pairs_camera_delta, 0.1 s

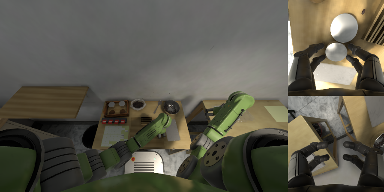R 492 165 697, 0 57 82, -90 -35 24, 34, tips 18 -25 131, 18 25 131, -18 25 130, -18 -25 130. L 124 295 808, 0 57 82, -25 -79 55, 60, tips 19 38 146, 18 -38 147, -18 -38 147, -18 38 147. Base. Head 0 55. Camera 855, 0 -57 -82

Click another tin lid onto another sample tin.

R: position x=+0 y=+0 z=+0 grip=+1 index index_x=+0 index_y=+0 index_z=+0 middle middle_x=+0 middle_y=+0 middle_z=+0 ring ring_x=+0 ring_y=+0 ring_z=+0 | L: position x=+0 y=+0 z=+0 grip=-10 thumb thumb_x=+0 thumb_y=-5 thumb_z=+0 index index_x=+0 index_y=+5 index_z=+0 middle middle_x=+0 middle_y=+5 middle_z=+0 ring ring_x=+0 ring_y=-5 ring_z=+0
